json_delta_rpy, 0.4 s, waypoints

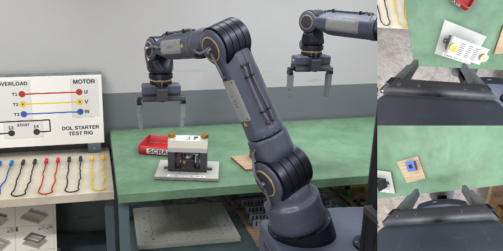R 445 -12 237, 0 0 -100, 0 -100 0, 110. L 397 459 170, 0 0 -100, 0 -100 0, 110. Base. Camera -981 597 577, 95 -15 -29, -16 -99 0

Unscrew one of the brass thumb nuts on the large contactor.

{"right": {"position": {"x": 0.2, "y": -0.1, "z": 0.0}, "rotation": {"roll": 0.1, "pitch": -0.1, "yaw": 0.0}}, "left": {"position": {"x": 0.1, "y": -0.1, "z": 0.2}, "rotation": {"roll": 0.1, "pitch": -0.1, "yaw": 0.0}}, "base": {"forward": 11.3, "left": 11.0, "turn_left": -7.3}}
